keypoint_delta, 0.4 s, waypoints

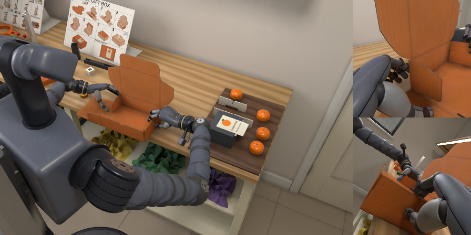R -74 967 948, -59 74 32, -65 -67 36, 10, tips 16 40 121, 23 66 125, 6 65 126, -10 43 56, -22 42 51. L -268 989 1097, 61 69 -38, -76 38 -52, 74, tips 26 -6 125, 20 -98 125, 4 -92 125, -12 -89 122, -27 -90 109. Base. Camera 1815, 1 70 71, 100 -2 0

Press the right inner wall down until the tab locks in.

R495494504503502497514517491t505527486i497477491m500482490r500500500l500500500 L500508498495503499503499502t489506499i501504501m500500500r500500500l500500500 B500500500
